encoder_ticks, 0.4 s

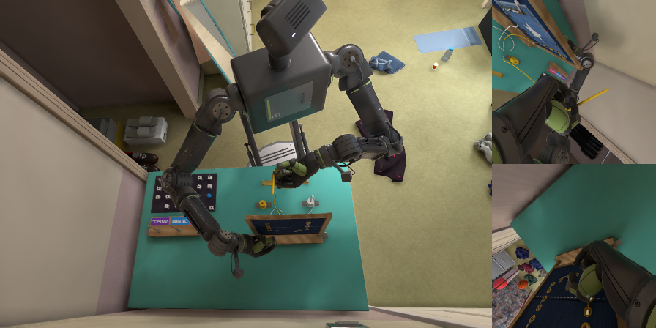R joints 33 51 -32 95 92 -76 106, 478 -195 166, 0 97 -24, 19 -23 -95, 6, tips 18 32 107, 18 62 108, 6 44 74, -10 41 66, -21 39 60. L joints 53 14 -44 121 80 -61 146, 332 -145 436, -31 -90 30, -33 40 85, 0, tips 19 -38 107, 20 -52 108, 7 -45 63, -10 -43 56, -22 -42 51. Torso joints 438. Base. Camera 636 -207 1206, -42 0 -91, 30 94 -14
2428,2633,1683,3129,3098,1178,3254,6,18,32,107,18,62,108,6,44,74,-10,41,66,-21,39,60,2648,2211,1550,3428,2954,1349,3707,0,19,-38,107,20,-52,108,7,-45,63,-10,-43,56,-22,-42,51,438,0,0,2048

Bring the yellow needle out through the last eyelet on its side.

2428,2633,1683,3128,3098,1177,3252,5,17,32,106,18,62,108,6,44,74,-10,41,66,-21,39,59,2506,2233,1493,3388,2964,1394,3639,0,18,-47,102,21,-42,101,7,-45,63,-10,-43,56,-22,-42,51,438,0,0,2048
